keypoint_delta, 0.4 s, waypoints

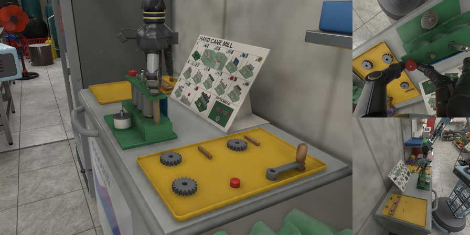R -60 245 812, -1 100 -1, 8 1 100, 26, tips 0 -26 176, 30 124 157, 0 23 178, -30 121 160. Base. Camera 1286, 0 39 92, 100 0 0

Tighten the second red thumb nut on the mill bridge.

R500500499486500526514500478t500519492i500493506m500474488r500494505 B500500500
